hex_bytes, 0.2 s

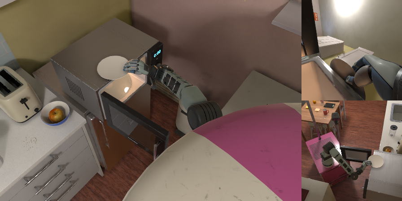R -113 878 867, -99 12 7, -14 -93 -34, 1, tips 16 32 104, 18 48 106, 3 44 105, -11 40 101, -22 41 91. Camera 1117, 1 79 61, 100 -1 0

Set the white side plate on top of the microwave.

800800800800800800E657F97C17FE7FC8457FD8038467FD7F985C8067F4852806
